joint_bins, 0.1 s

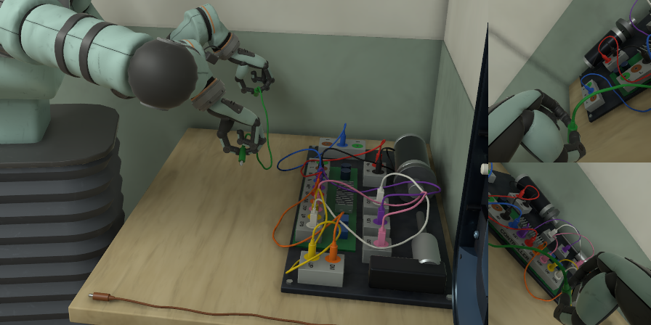R joints 70 59 -82 134 72 -114 144, 403 -178 997, 6 -6 -100, 97 -25 7, 3, tips 15 27 91, 15 47 92, 5 37 53. L joints 24 20 -19 122 41 -117 71, 469 177 1000, 15 6 -99, -99 -5 -15, 3, tips 15 -27 90, 15 -47 92, 6 -38 53. Torso joints 330. Base. Camera 288 -1314 1484, 9 91 -40, 100 -10 1

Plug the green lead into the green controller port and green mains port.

128 129 128 129 128 127 129 0 128 128 128 128 128 128 128 128 128 128 128 128 129 128 127 128 1 128 128 128 128 128 128 128 128 128 128 128 128 128
